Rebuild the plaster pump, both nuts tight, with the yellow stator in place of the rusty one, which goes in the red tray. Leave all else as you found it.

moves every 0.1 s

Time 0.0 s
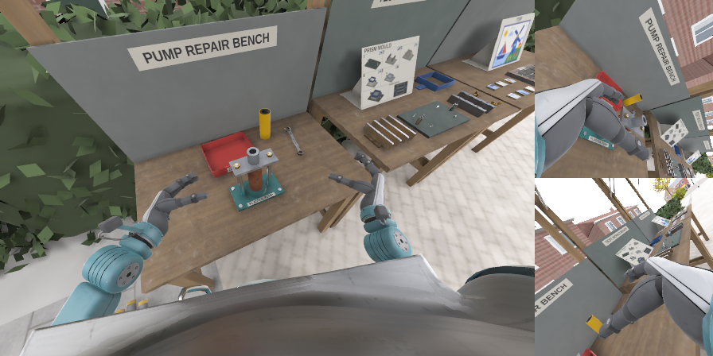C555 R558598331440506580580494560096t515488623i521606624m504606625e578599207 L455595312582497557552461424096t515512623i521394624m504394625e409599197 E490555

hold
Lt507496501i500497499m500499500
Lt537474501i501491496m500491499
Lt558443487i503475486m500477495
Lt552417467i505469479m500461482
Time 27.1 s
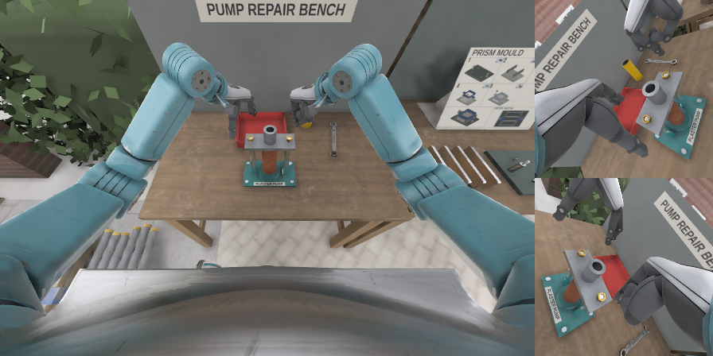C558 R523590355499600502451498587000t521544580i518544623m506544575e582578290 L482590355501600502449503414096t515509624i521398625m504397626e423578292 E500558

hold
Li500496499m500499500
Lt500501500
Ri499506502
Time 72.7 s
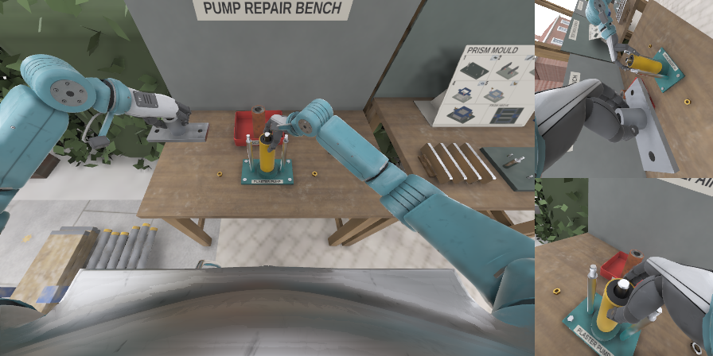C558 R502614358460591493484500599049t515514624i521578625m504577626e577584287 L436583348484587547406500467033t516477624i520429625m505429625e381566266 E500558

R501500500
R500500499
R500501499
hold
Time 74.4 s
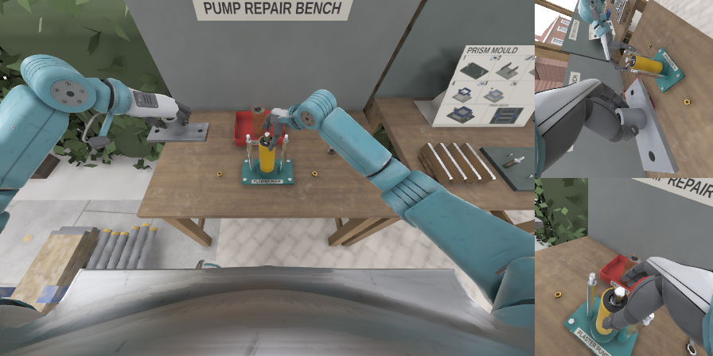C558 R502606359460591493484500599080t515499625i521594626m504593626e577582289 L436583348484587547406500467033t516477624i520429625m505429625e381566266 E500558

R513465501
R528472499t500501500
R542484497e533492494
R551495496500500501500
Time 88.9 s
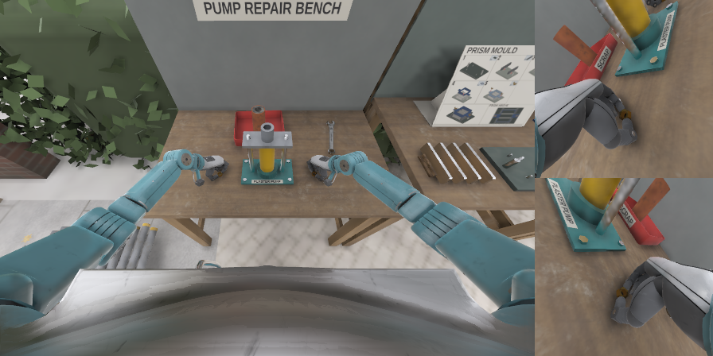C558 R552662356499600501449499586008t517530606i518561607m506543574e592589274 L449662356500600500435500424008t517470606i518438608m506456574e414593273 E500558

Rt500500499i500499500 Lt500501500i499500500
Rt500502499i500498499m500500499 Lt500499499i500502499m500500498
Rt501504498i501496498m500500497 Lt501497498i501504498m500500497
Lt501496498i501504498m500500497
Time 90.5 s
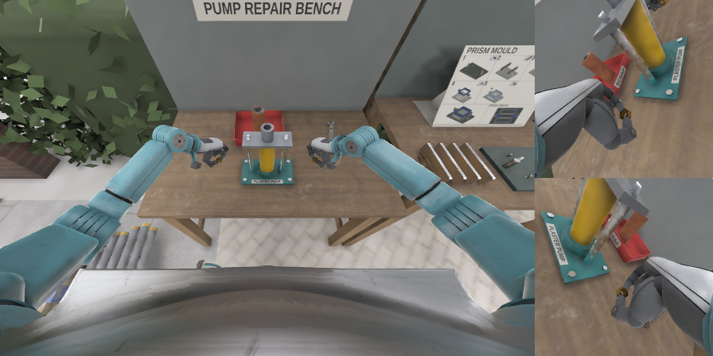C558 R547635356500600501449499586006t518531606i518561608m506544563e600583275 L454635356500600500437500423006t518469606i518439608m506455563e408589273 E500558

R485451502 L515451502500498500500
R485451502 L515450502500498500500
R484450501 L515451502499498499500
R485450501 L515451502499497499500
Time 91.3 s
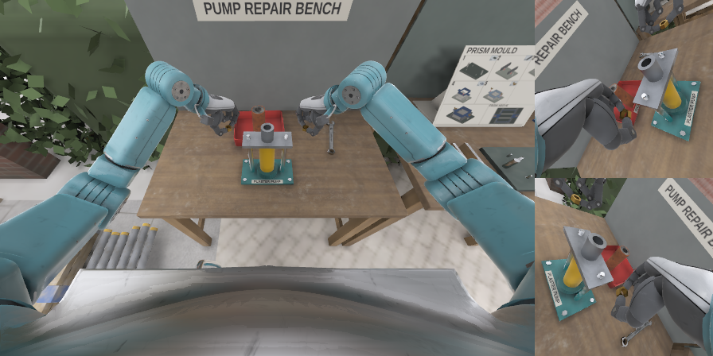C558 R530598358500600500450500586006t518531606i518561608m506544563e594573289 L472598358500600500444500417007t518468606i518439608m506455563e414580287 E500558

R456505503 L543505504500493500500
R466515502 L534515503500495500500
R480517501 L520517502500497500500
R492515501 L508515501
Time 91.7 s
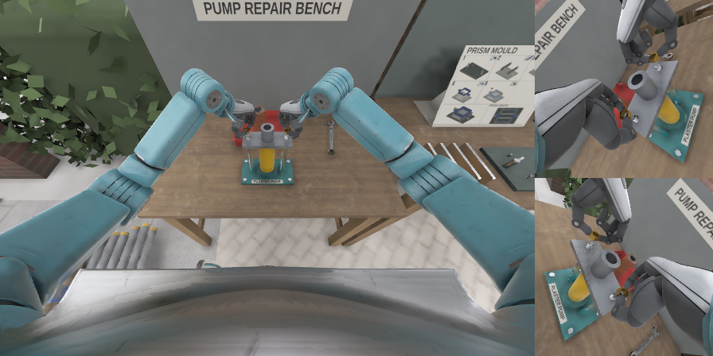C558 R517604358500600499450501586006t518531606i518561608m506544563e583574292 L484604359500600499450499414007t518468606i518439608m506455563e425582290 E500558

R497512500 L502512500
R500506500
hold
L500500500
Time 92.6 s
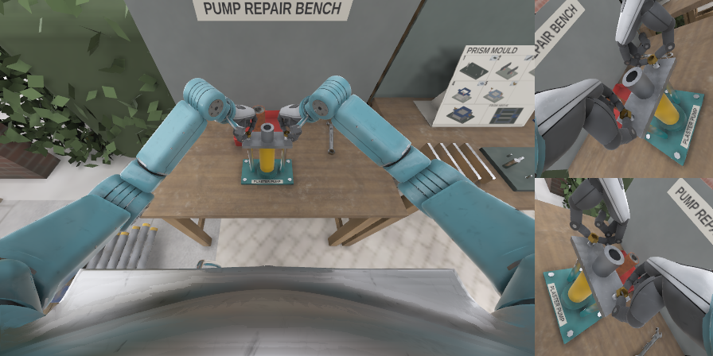C558 R518606359498600501450499586006t517532606i518561608m506545563e583576291 L484606358502600502450503414007t518468606i518439608m506455563e424584288 E500558

hold
hold
hold
R499501500 L500502500
R499502500 L500503500
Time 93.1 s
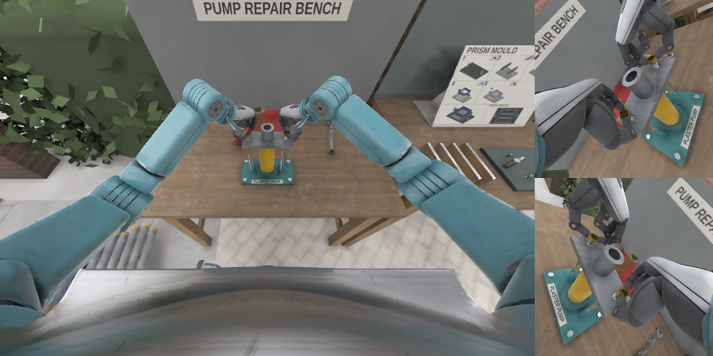C558 R518607359498600501450499586006t516532606i518561608m506545563e583576291 L484607358502600502450503414007t518468606i518439608m506455563e424584287 E500558

R499503500 L500503500
R499504500 L500503501
R500504500 L500504501
R500504501 L500505500t499496499i501507497
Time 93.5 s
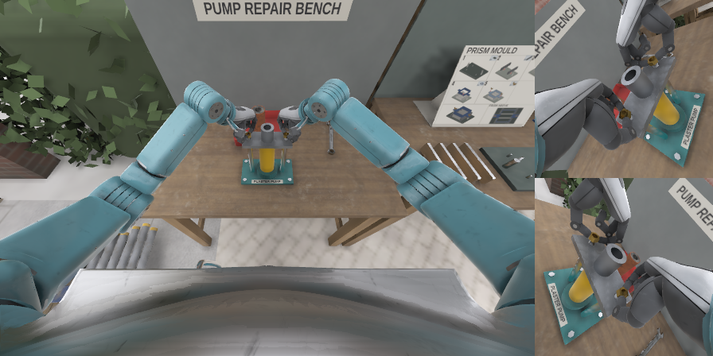C558 R517608359498600501450499586006t516532606i518561608m506545563e583577291 L484607359502600503450503414006t518468606i518439607m506455563e424584287 E500558

R500504501 L499506500
R500504500 L499507500
hold
hold
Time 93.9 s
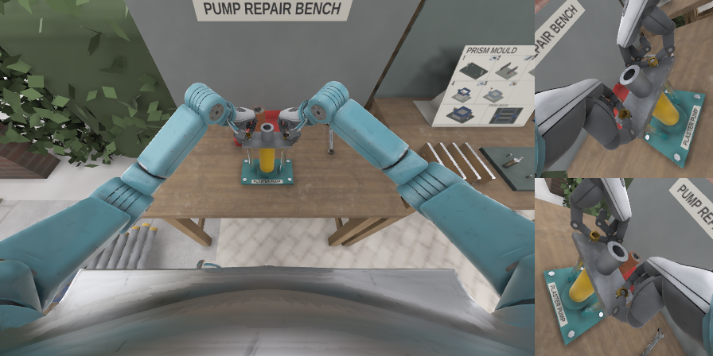C558 R517609359498600501450498586007t516532606i518561608m506545563e583577291 L484608359502600503450504414006t517469607i518440606m506455563e424585287 E500558

Rt501503498 L499501500
L499497500
L499495500
L499493500
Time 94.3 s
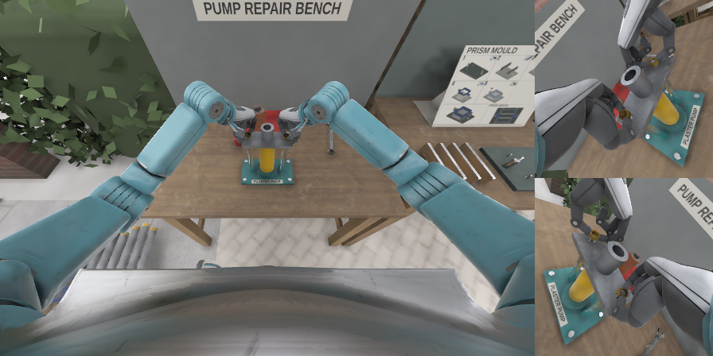C558 R517609359498600501450498586007t517531606i518561608m506545563e583577290 L484607358502600502450503414006t517469607i518440607m506455563e424584287 E500558

hold
L500498500
hold
hold
L500501500
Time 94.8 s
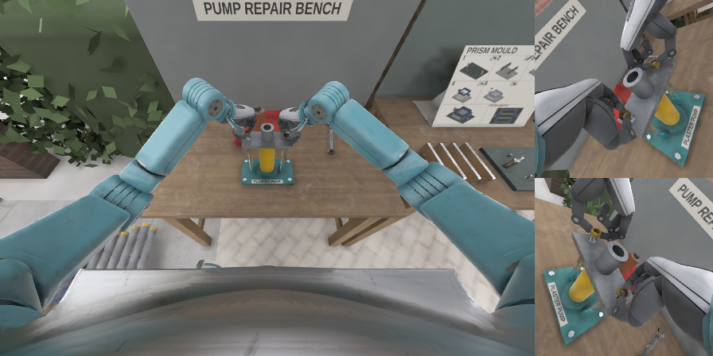C558 R517609359498600501450498586007t517531606i518561608m506545563e583577290 L484606358502600502450503414006t517469607i518440607m506455563e424584287 E500558

L500502500
L500503500
L500503500t501495497i501505498
L501503500
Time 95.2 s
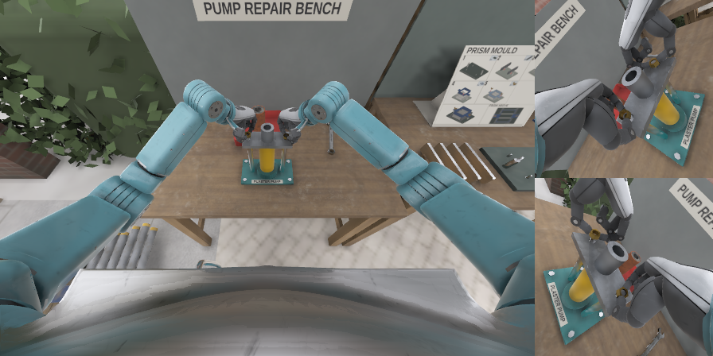C558 R517609359498600501450498586007t517531606i518561608m506545563e583577290 L484607358502600502450503414006t517469607i518440607m506455563e424584287 E500558

L500504500
L500504500
L499504500
L500505500
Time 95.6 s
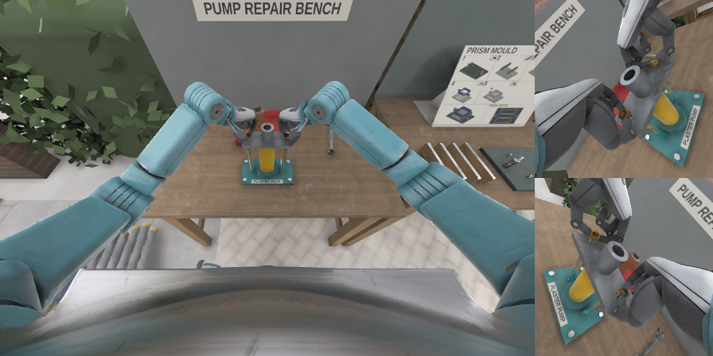C558 R517609359498600501450498586007t517531606i518561608m506545563e583577290 L484608359502600503450503414006t517468606i519439607m506455563e424585287 E500558

L499506500
hold
hold
L500503499
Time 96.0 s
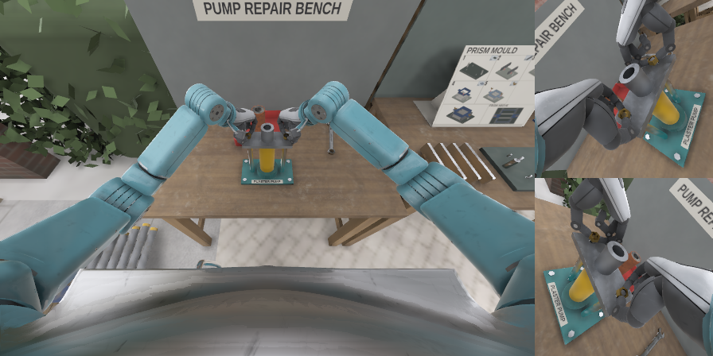C558 R517609359498600501450498586007t517531606i518561608m506545563e583577290 L484609359502600503450503414006t517468606i518439607m506455563e424585286 E500558

hold
hold
L500498498
L500495498
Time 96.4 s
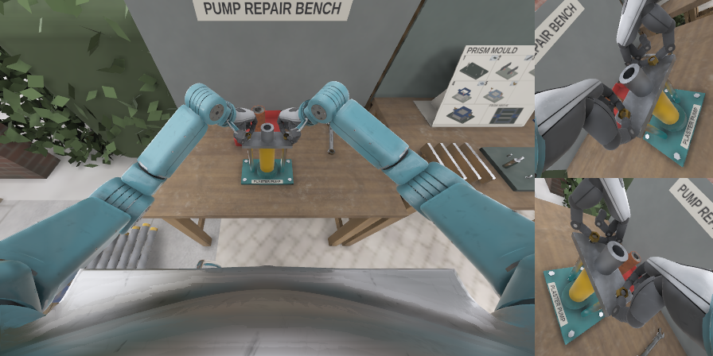C558 R517609359498600501450498586007t517531606i518561608m506545563e583577290 L484608358502600502450503414006t517467606i518438608m506455563e424585286 E500558

L500492499
L501491499
L500494499
L500498500
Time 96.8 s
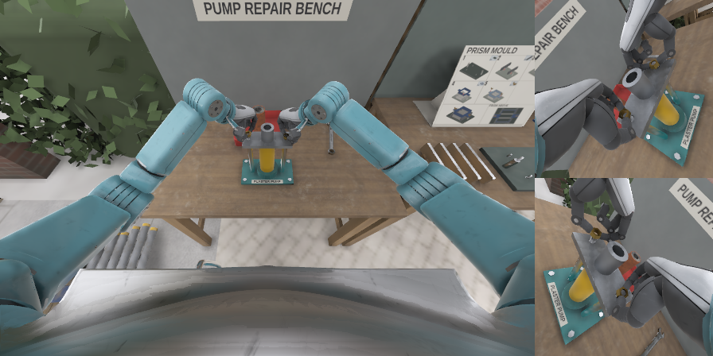C558 R517609359498600501450498586007t517531606i518561608m506545563e583577290 L484606358502600502450503414006t517468606i518439608m506455563e424584287 E500558

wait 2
L500501500
L500503500
L500504500
L500504500
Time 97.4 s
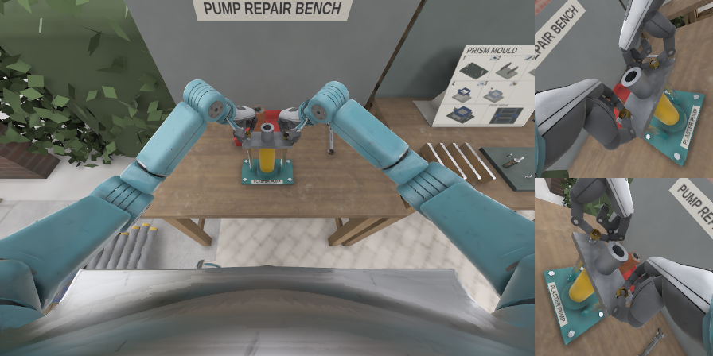C558 R517609359498600501450498586007t517531606i518561608m506545563e583577290 L484607358502600502450503414006t517468606i518439608m506455563e424584287 E500558

L500504500t500497499i501507496
L500505500
L500505500
L499506500
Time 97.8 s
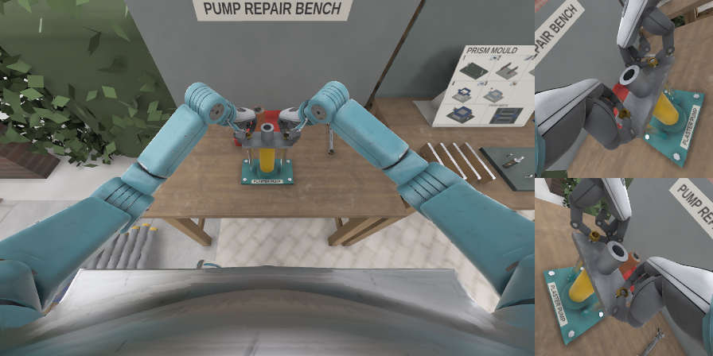C558 R517609359498600501450498586007t517531606i518561608m506545563e583577290 L484608358502600503450503414006t517468606i518439606m506455563e424585287 E500558

hold
hold
hold
L499500500
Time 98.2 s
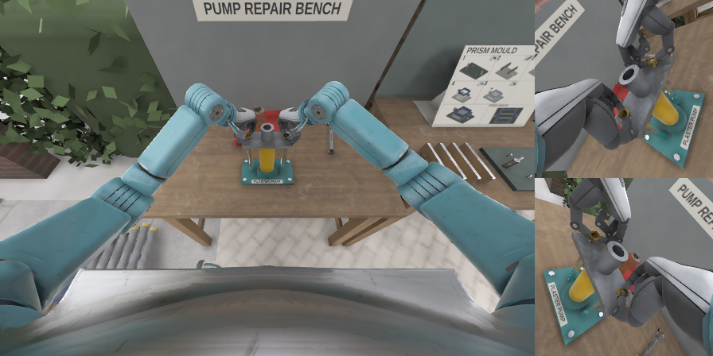C558 R517609359498600501450498586007t517531606i518561608m506545563e583577291 L484609359502600503450504414006t517468606i518440606m506455563e424585287 E500558

L499497500
L499494500
L499493500
L500494500
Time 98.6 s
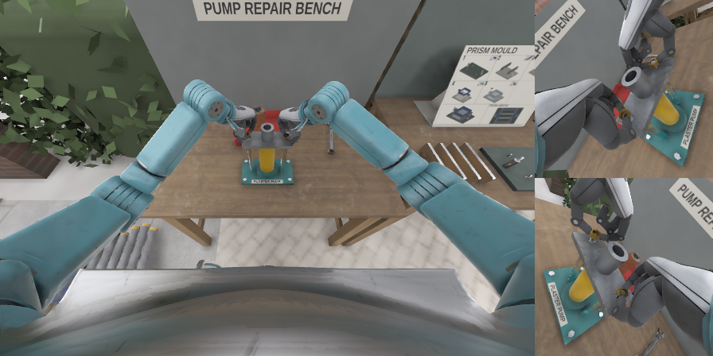C558 R517609359498600501450498586007t517531606i518561608m506545563e583577290 L484606358502600502450503414006t517469607i518439607m506455563e424584287 E500558

hold
hold
hold
L500502500
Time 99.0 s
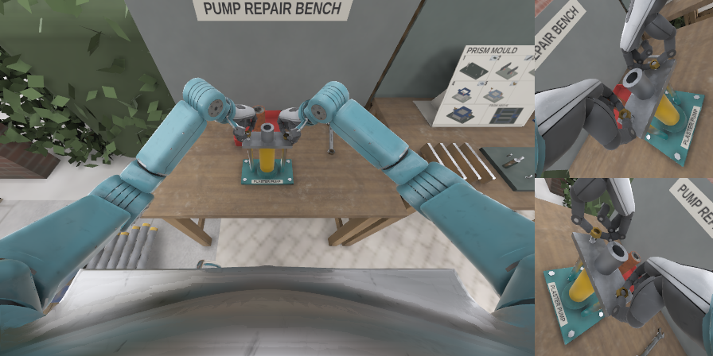C558 R517609359498600501450498586007t517531606i518561608m506545563e583577290 L484606358502600502450503414006t517469607i518439607m506455563e424584287 E500558

L500503500t501496497i501505498
L500503500
L500503500
L500503500
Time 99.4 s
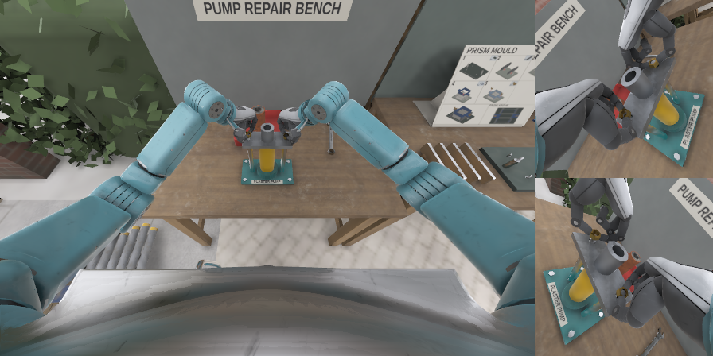C558 R517609359498600501450498586007t517531606i518561608m506545563e583577290 L484607358502600502450503414006t518468606i518439607m506455563e424584287 E500558

L500504500
L500504500
L499504500
L499504500
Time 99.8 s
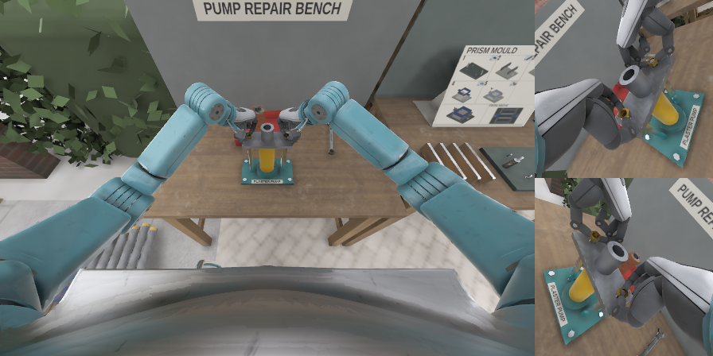C558 R517609359498600501450498586007t517531606i518561608m506545563e583577290 L484608358502600503450503414006t518468606i518439607m506455563e424585287 E500558

L499505500
hold
hold
hold
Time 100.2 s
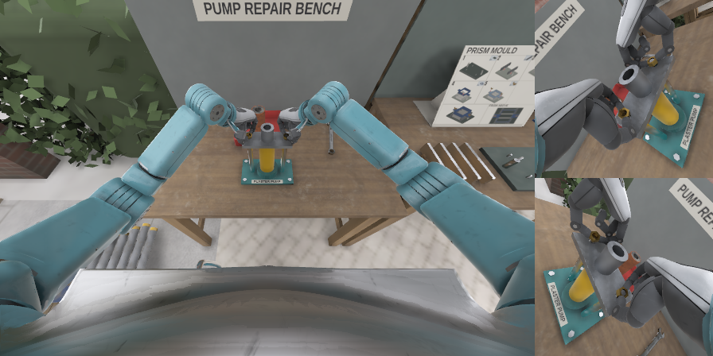C558 R517609359498600501450498586007t517531606i518561608m506545563e583577291 L484609359502600503450504414005t518468605i518439606m506455563e424585287 E500558

L499501500
L499497500
L499494500
L499493500
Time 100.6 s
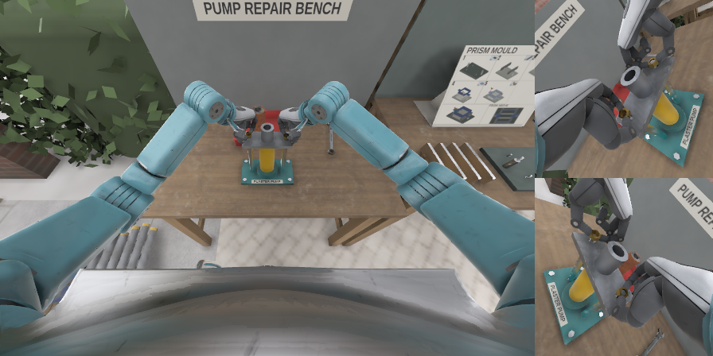C558 R517609359498600501450498586007t517531606i518561608m506545563e583577290 L484607358502600502450503414006t518468606i518439607m506455563e424584287 E500558

L500494500
hold
hold
hold
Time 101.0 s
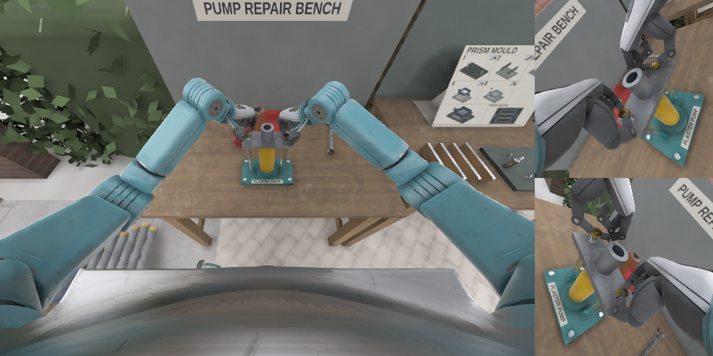C558 R517609359498600501450498586007t517531606i518561608m506545563e583577290 L484606358502600502450503414006t518468606i518439607m506455563e424584287 E500558

L499501501498500497500
L499502501495499494500
L499502501494499492500t499497499
L499501501494500492500
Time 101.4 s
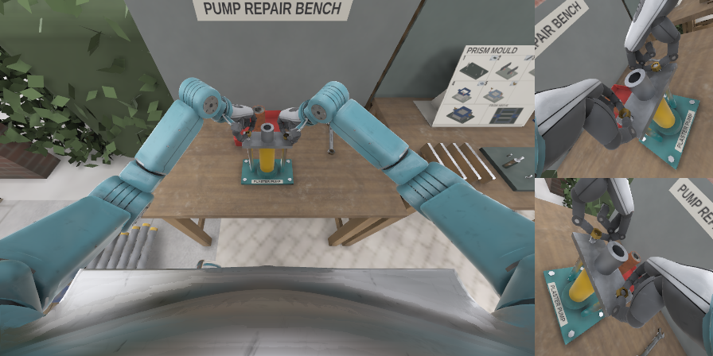C558 R517609359498600501450498586007t517531606i518561608m506545563e583577290 L484606358510599496451502413006t518468606i518439607m506455563e424584287 E500558

L499502502494500492500
L499501502494500492500
L499501501
hold
